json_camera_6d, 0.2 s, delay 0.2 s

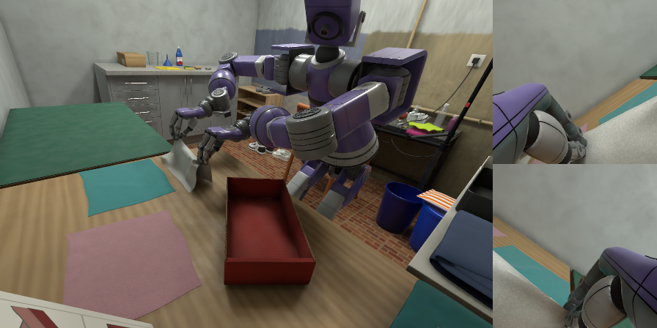R -250 -99 825, -47 87 12, -65 -25 -72, 0, tips 13 38 124, 20 49 125, 4 51 126, -12 47 122. L -133 -17 687, -54 84 4, 59 34 73, 0, tips 16 -43 124, 22 -51 125, 4 -52 126, -13 -47 122. Base. Camera 406, 8 -88 -46
{"right": {"position": [-0.250, -0.099, 0.825], "rotation": [0.597, 0.416, -0.686, -0.650, -0.250, -0.718], "gripper": 0.000, "thumb": [0.013, 0.038, 0.124], "index": [0.020, 0.049, 0.125], "middle": [0.004, 0.051, 0.126], "ring": [-0.012, 0.047, 0.122]}, "left": {"position": [-0.133, -0.017, 0.687], "rotation": [-0.600, -0.417, 0.682, 0.593, 0.339, 0.730], "gripper": 0.000, "thumb": [0.016, -0.043, 0.124], "index": [0.022, -0.051, 0.125], "middle": [0.004, -0.052, 0.126], "ring": [-0.013, -0.047, 0.122]}, "base": [0.000, 0.000, 0.000]}

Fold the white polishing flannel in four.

{"right": {"position": [-0.235, -0.083, 0.848], "rotation": [0.598, 0.416, -0.685, -0.650, -0.250, -0.718], "gripper": 0.000, "thumb": [0.017, 0.055, 0.118], "index": [0.020, 0.038, 0.120], "middle": [0.004, 0.045, 0.123], "ring": [-0.012, 0.047, 0.122]}, "left": {"position": [-0.117, -0.002, 0.709], "rotation": [-0.602, -0.416, 0.682, 0.593, 0.339, 0.730], "gripper": 0.000, "thumb": [0.017, -0.058, 0.118], "index": [0.020, -0.042, 0.122], "middle": [0.004, -0.045, 0.123], "ring": [-0.013, -0.048, 0.122]}, "base": [0.000, 0.000, 0.000]}
